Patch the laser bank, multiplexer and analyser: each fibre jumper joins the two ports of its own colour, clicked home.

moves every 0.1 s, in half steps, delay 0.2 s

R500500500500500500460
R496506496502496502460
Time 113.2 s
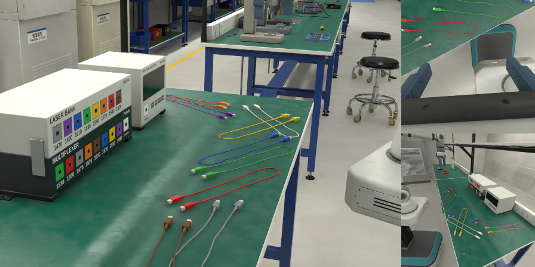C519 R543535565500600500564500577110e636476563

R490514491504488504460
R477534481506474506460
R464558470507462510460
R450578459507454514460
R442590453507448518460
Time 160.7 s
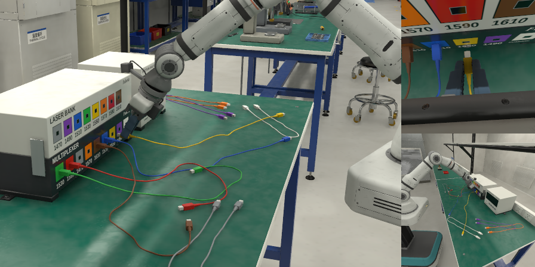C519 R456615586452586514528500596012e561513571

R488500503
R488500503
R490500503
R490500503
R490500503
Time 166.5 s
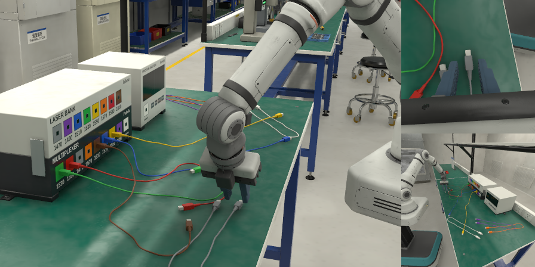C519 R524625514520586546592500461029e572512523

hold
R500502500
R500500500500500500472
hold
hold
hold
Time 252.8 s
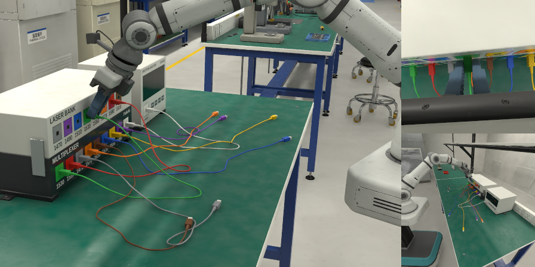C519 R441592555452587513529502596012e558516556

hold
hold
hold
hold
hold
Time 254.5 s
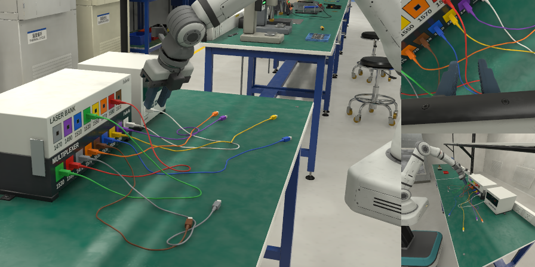C519 R481591574472587541584501555029e579495557

R609524558500556498500
R609524558500554498500
R609526558500554498500
R609530558500554498500
R607530558500554498500
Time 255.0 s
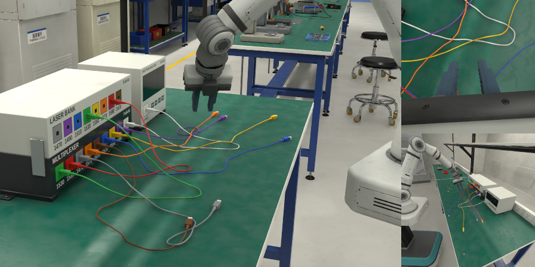C519 R511597589496587550600501507029e587490562

R605532558500554498500
R605532558500552498500
R605534558500552498500
R603536558500550500500
R599540555500548500500
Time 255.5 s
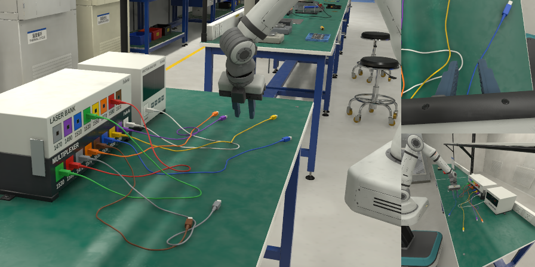C519 R539606605521587545591500458029e591488570

R593542553500546498500
R578540544500538498500
R560538533500526500500
R539530520500516500500
R519522511500508500500
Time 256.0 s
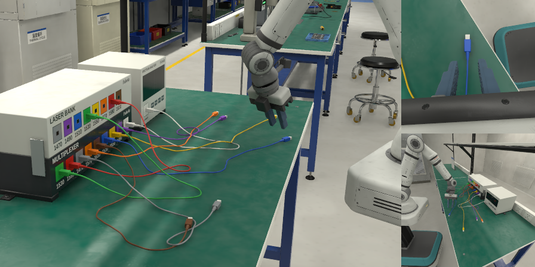C519 R562617618536587535569500428029e591490580

R506510506
R502502502
hold
hold
R503506510
R505514518
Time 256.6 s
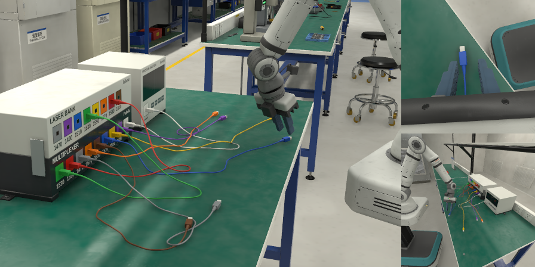C519 R565620620537587533566500425029e589491582

R505524520
R503530514
R504528506
R502518502
R500508500
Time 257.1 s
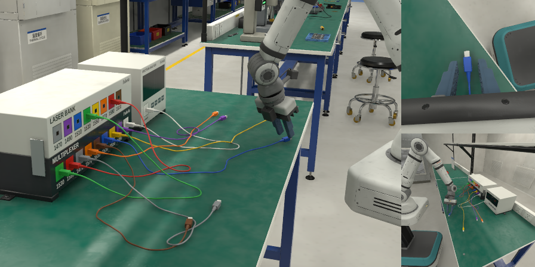C519 R566626624537587533567500425029e585494586

hold
hold
R500498500500502498472
hold
R500500500500500500500
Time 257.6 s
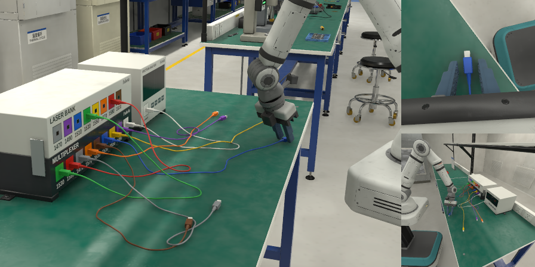C519 R566627624537587533566500425029e584495587

hold
hold
hold
hold
hold
R498486500500496500500
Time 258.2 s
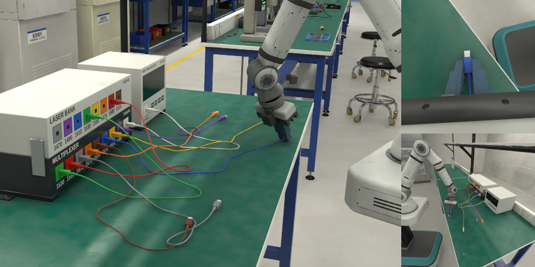C519 R566627624538586533566500425012e584495587

R492468498500492500500
R475444489500482500500
R453430477500472500500
R430426466500466500500
R412428457500460500500
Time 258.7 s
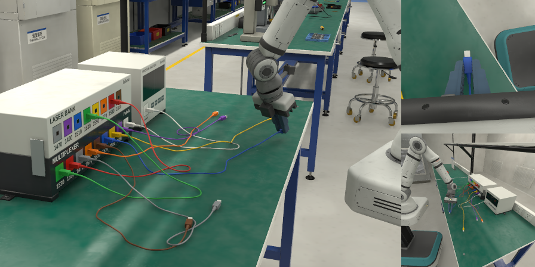C519 R560617621533587538575500434012e591490581

R400436453500458500500
R397444448500458500500
R393452446500456500500
R393456444500456500500
R393460442500454502500
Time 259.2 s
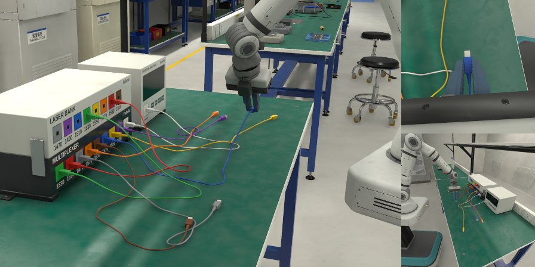C519 R534600608516586548595500468012e593487570

R393464438500454502500
R395468436500454500500
R395470434500452500500
R396472430500450502500
R398472426500448502500
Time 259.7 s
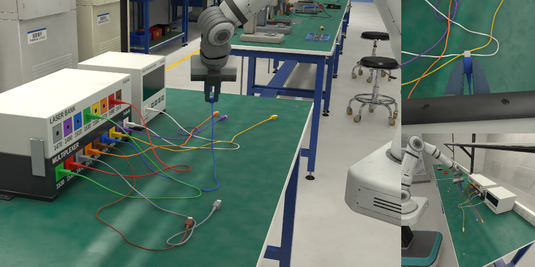C519 R505590591495586550599499511012e587490563

R402476421498446500500
R404478419498444500500
R406482415500442502500
R409486411500440502500
R409494409500440502500
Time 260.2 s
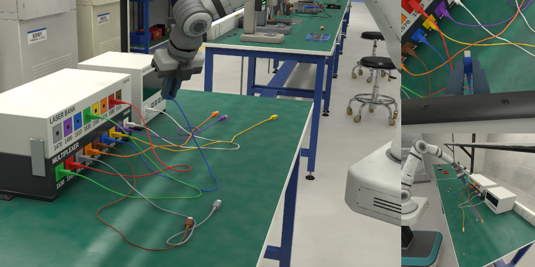C519 R479584569471587541581499558012e580495556

R409500411500438502500
R408514417498442500500
R410526427498448500500
R420538454500460502500
R435540479500476502500
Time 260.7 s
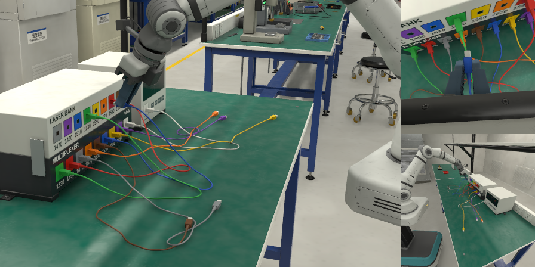C519 R454585546455587520539499592012e567506550

R456532496498488502500
R474524503
R490510503
hold
hold
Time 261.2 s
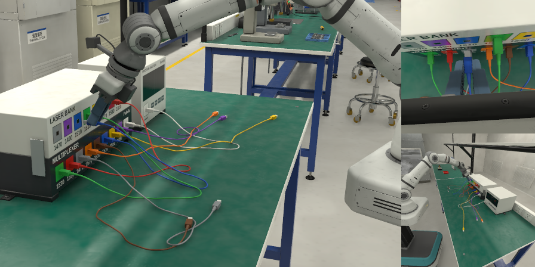C519 R443593543452587514528500596012e559515550

hold
R496500504
R492500506502498498500
R490500505
R490500503
R490498503
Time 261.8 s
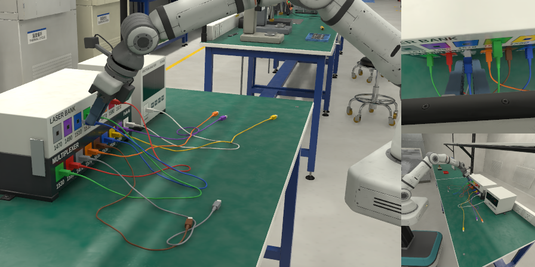C519 R442593544453587514527499596012e558517550

R490498503
R490500503
R488500505
R486500507
R482502507
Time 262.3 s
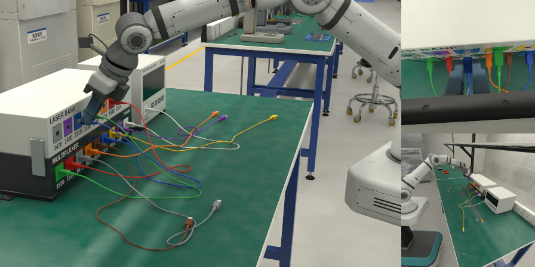C519 R440593544453587514527499596012e556520550

R479502509
R477504509
hold
hold
R492502506
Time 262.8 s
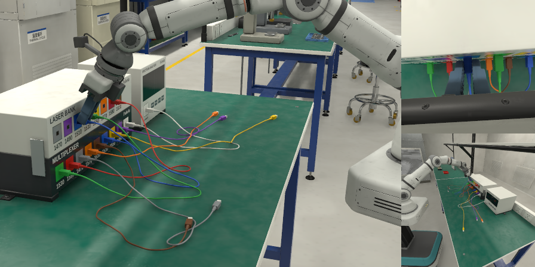C519 R438593545454588514527499596012e554523551

R498500504
R502500502
R504500500
hold
hold
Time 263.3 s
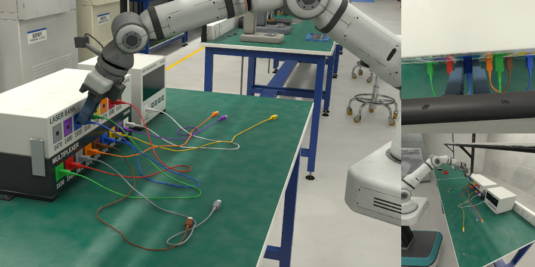C519 R438593545452587514527500596012e555521551

R504498500500500500517
hold
hold
hold
hold
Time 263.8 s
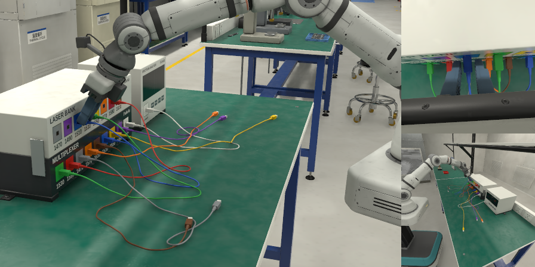C519 R438592545452587514527499596028e556520551

hold
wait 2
R508490496500506500500
R523480491500512500500
R549478477500528500500
R574486462500544500500
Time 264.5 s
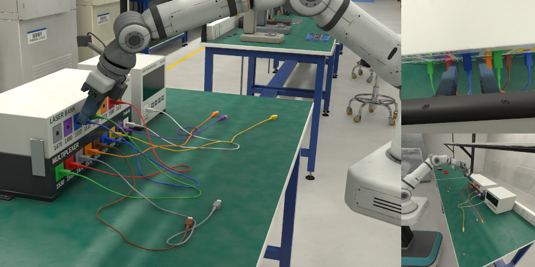C519 R440590544453587516531500595029e557518550

R593500449500558500500
R605514444500566498500
R607526444500568498500
R607534444500570500500
R605540444500570500500
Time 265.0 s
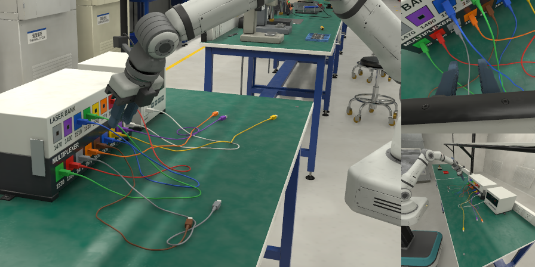C519 R465592531467587538575500566029e567510538

R605544444498568498500
R605550446498568498500
R603552449500566498500
R599558451500564498500
R593562455500560498500
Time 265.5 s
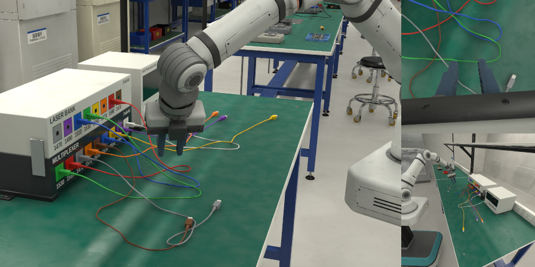C519 R493604517495587550600500509029e570512527

R576560466500548500500
R557554477500536500500
R535542490498522498500
R516528499498510498500
R506514502
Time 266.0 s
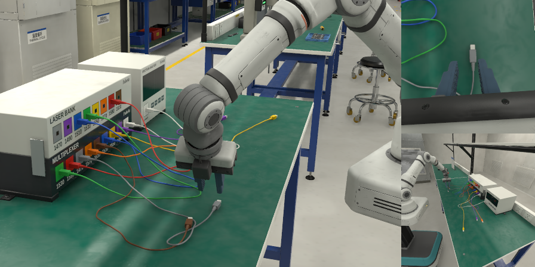C519 R511618509515586548595500470029e569517521

R502504500
hold
hold
R503506510500502500500
R505512520
R505524522
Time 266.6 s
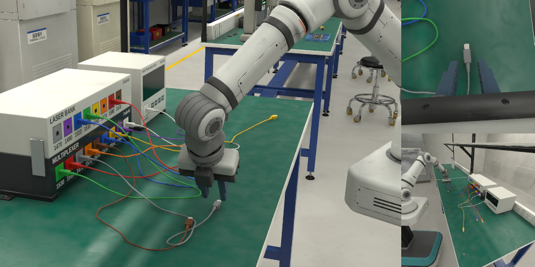C519 R512620509516586548595500469029e568517522

R505532516
R504528508
R500518504
R500508500
hold
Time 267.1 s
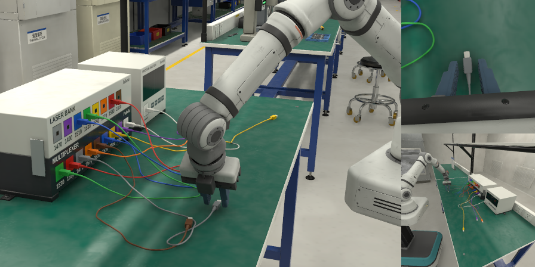C519 R513627514516586548595500468029e566519522

R500500500500500500472
hold
hold
hold
hold
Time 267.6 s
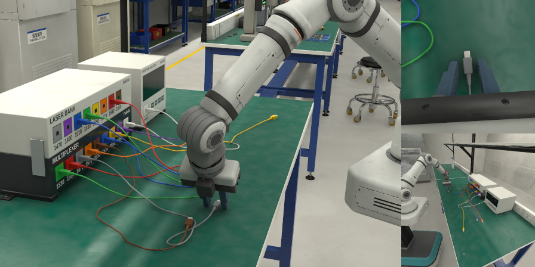C519 R513627514516586548595500468020e566519522

hold
hold
hold
R498484500500496500500
R492468500500490500500
R474448503500476500500
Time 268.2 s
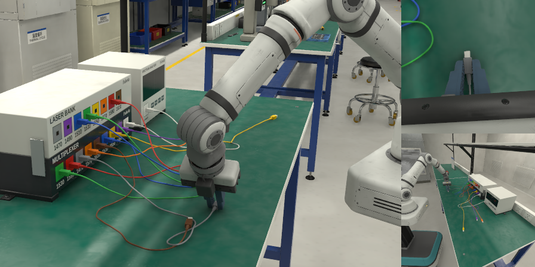C519 R513626514516586548595500469012e567518522

R452432503500462500500
R430424506500446502500
R411422507500434502500
R399430509500430500500
R395436508500428500500
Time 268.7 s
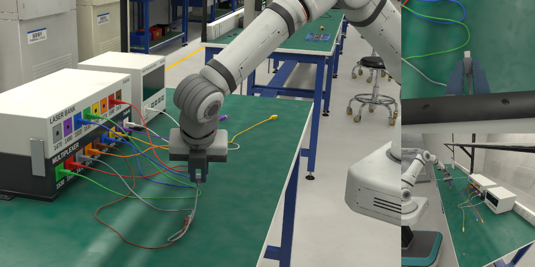C519 R498609515495587550600500509012e571512525

R393444510500428502500
R391450510500428502500
R385456510500428502500
R381464512500430502500
R383474516500434502500
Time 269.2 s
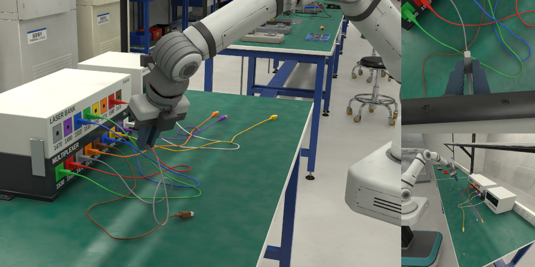C519 R469594517466587536572500569012e568511532

R387484516500440500500
R401498515500452500500
R421510512500466502500
R447516509500482502500
R472514506
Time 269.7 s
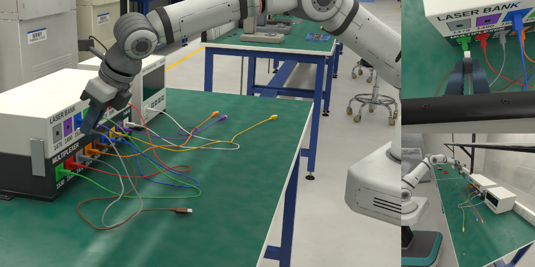C519 R441591521453587516531500595012e556524538

R488508503500498500500
hold
hold
hold
hold
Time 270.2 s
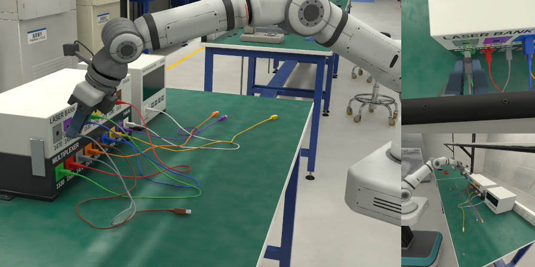C519 R437593522452587514528500596012e553528539

hold
hold
R496500500
R492500502
R490500503
R490500503498498502500
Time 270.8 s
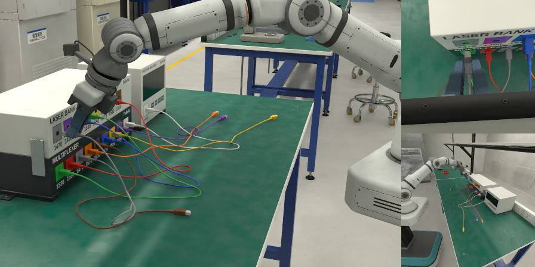C519 R436593522452587514528500596012e552529539

R490500503
R490500503500500500500
R490500503
R488500503
R486500505
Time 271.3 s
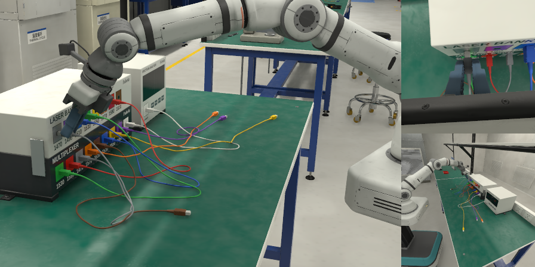C519 R434593522452587513528500596012e551533539

R484500505
R482502507
R482502507
hold
hold
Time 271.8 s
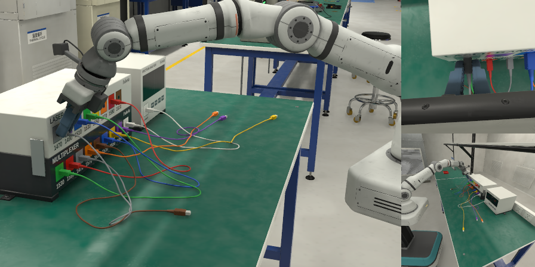C519 R432593523453587513528500596012e548538540

R490502503
R496500502
R500500500
R502500500
R504498500
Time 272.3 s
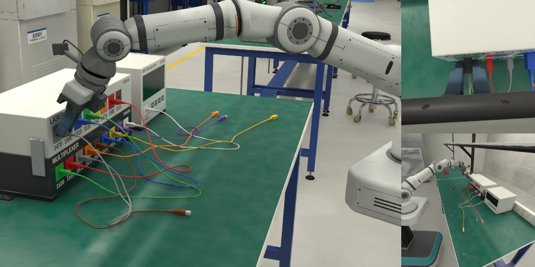C519 R432593523453587513528500596012e549536540

hold
hold
R504498500500500500517
hold
hold
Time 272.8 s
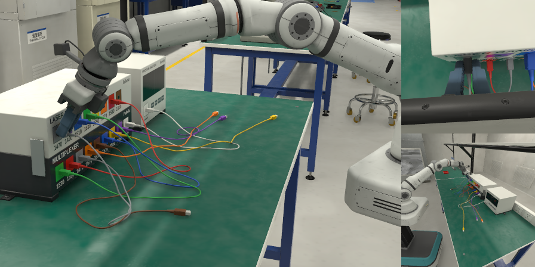C519 R432593523452587513527501596012e549535540

hold
R500500498
hold
hold
hold
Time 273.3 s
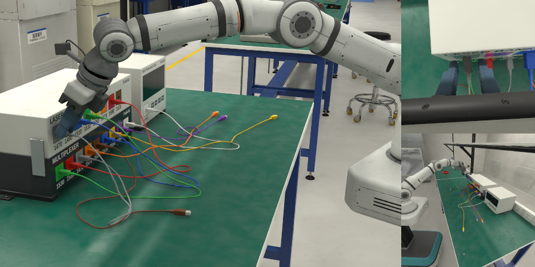C519 R432593523452587513527501596029e550535540

R506488498500494500500
R516474495500486500500
R532458492500470500500
R545452486500454498500
R555458485500442498500
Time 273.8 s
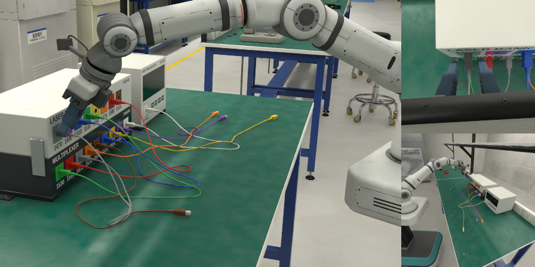C519 R435588522451587507516501599029e554526541

R559470483500434498500
R557480483502430498500
R555488483502430498500
R553498483500430498500
R551502483500430498500
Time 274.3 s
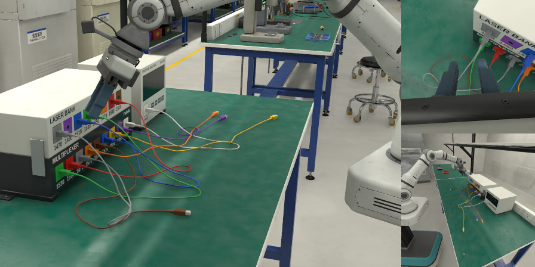C519 R451581517456587479457500590029e565509548

R549506483502428498500
R547510484502428498500
R545514484502430500500
R543516484502430500500
R543518486502430498500
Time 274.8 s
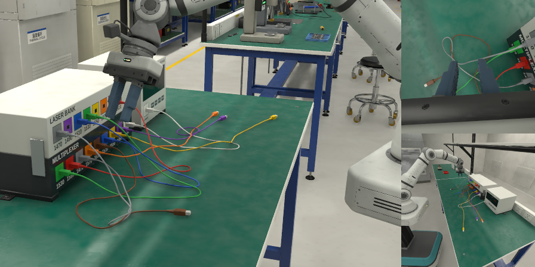C519 R464583513479588458411500545029e565508552

R539522488502430498500
R537526488500430500500
R537528488500430500500
R533530488502430500500
R531534488502430500500
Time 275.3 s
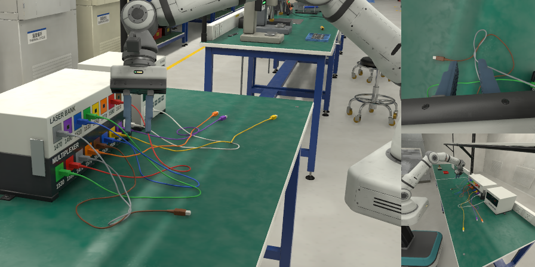C519 R475589509509589454402500481029e559516551

R531538488502430500500
R531540490502430500500
R529544490502430502500
R529548490500430502500
R528556492500432502500
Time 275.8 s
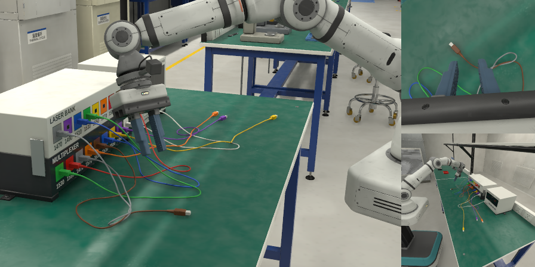C519 R483599507534589471434500425029e552529544

R526564491502436500500
R524568493502448500500
R522566493500462502500
R516548497500480502500
R508530498500492500500
